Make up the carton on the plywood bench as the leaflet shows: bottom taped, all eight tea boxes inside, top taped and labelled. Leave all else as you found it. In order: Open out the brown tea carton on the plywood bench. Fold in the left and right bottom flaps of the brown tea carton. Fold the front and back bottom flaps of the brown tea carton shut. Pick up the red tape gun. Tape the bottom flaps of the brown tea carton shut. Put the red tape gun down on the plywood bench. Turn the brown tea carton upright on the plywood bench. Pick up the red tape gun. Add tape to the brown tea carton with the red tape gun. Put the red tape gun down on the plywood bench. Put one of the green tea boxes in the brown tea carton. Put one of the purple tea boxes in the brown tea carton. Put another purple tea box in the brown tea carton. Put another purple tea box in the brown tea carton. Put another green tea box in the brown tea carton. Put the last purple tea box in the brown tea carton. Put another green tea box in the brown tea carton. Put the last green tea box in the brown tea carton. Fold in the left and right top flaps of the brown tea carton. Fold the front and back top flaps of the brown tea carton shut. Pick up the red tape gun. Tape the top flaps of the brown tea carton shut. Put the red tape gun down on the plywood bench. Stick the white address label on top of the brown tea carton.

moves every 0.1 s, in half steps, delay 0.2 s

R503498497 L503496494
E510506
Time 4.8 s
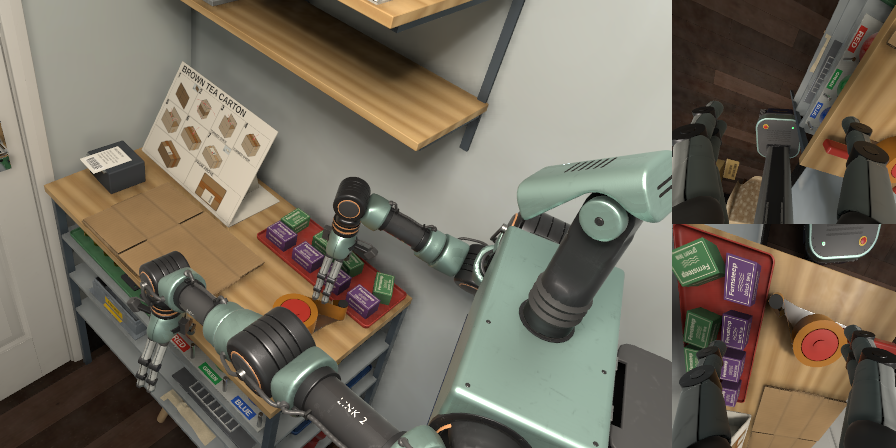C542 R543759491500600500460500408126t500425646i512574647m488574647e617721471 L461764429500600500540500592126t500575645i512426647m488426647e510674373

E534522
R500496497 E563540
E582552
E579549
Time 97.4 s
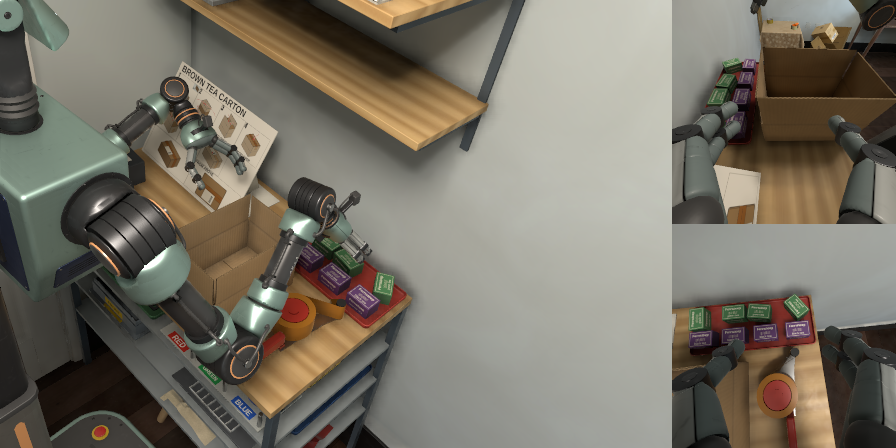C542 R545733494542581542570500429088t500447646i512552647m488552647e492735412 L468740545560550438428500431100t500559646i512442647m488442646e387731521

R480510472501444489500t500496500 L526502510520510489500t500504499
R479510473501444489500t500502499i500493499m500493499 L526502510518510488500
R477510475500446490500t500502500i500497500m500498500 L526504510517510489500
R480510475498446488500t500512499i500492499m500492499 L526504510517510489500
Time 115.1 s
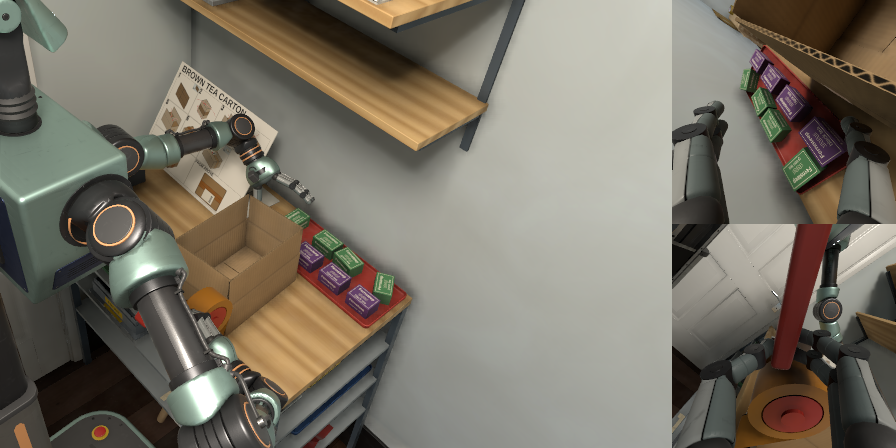C542 R467746434423499563534415540016t500483645i512519646m488513646e498687346 L510760545561564454426566493126t500573646i512428647m488429647e414713520

R589500528495498497500 L453450528493494501500t500498501i500501500m500499500
R583496546489496493500 L453452522490494503500t500488503i500510502m500509502
R583492562486494488500 L454458516488492504500t500501500i500503500m500503500
R580486574482492484500 L457470504487490506500t500500499m500502499
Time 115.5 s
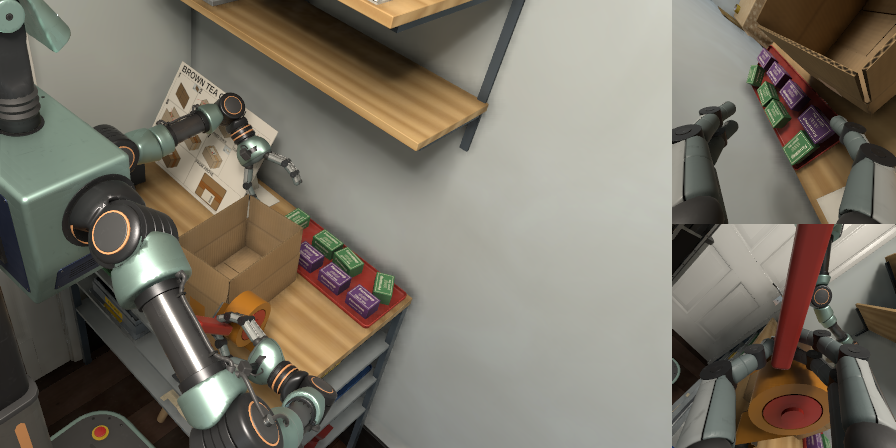C542 R488748438421503561532416544016t500483645i512519645m488513646e500693350 L502750552562563454425565488107t500562646i512439647m488438647e410715523

R577484580479492481500 L457480491485488507500t500503499i500498499m500497499
R573482578478492479500 L458486480483488508500t500484501i500511501m500510501
R573482578477490478500 L458490473482486507500t500499499i500499499m500500499
R566486576480490478500 L456492471482486507500t500491500i500507500m500507500
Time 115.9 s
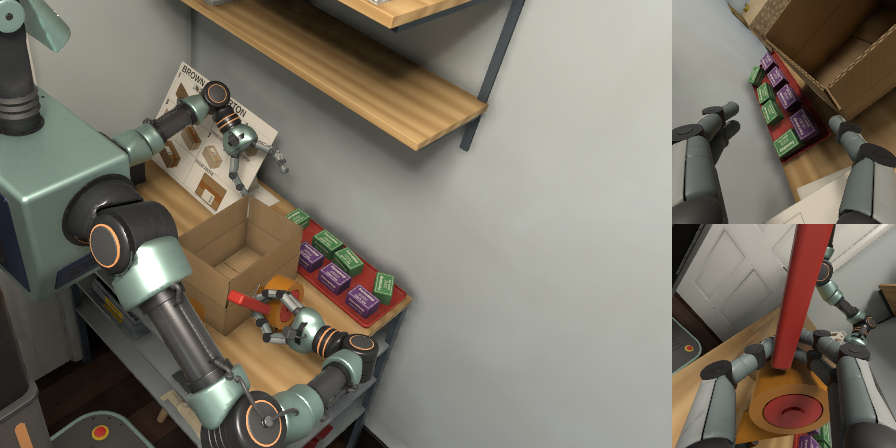C542 R503746451418518555521420557016t500483645i512519645m488514646e502708362 L494745553563562453423560477101t500560646i512443647m488442647e404721522

R556496570481490477500 L456494474482488507500t500508498i500494499m500495499
R537514552484490474500 L459494474481488508500t500505499
R516532536489488470500 L457494473482486509500
R491544515494486467500 L456492471483486508500
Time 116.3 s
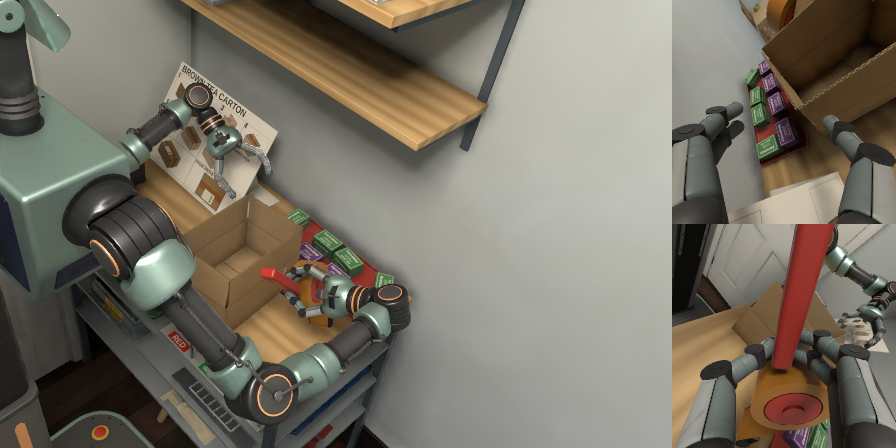C542 R520746468419541542502430572016t500483644i512519645m488514646e507721387 L485743547564559451424550460092t500555646i512446647m488445647e398728517

R480546503497484464500 L455490469482486507500
R475540497498482463500 L456492471482488507500
R478532498498482466500 L458492473482488507500
R479532496498484466500 L459494474481486508500
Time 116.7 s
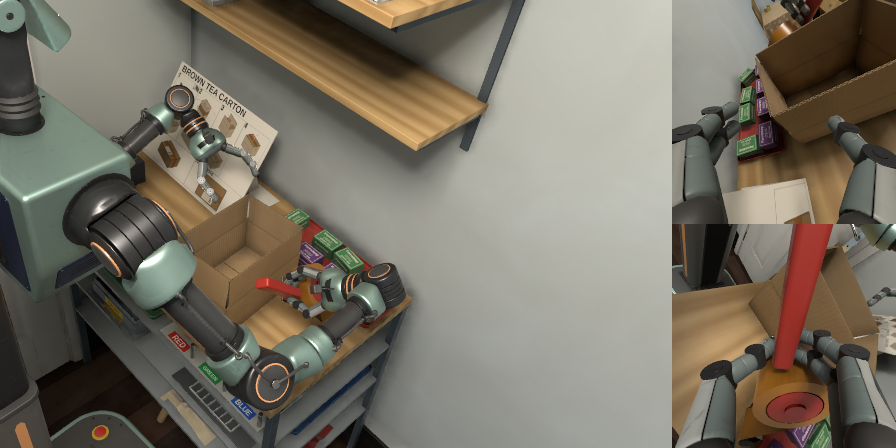C542 R519756471427561531478437574016t500483644i512519645m488514646e505725396 L476742541566557451426540446099t500559646i512442647m488442647e390734511

R482530497497484467500 L460494476482486509500
R484532493497484467500 L460494473483486508500
R485532491497484467500 L459494471482486507500
R486536488497484467500 L463494470482486507500
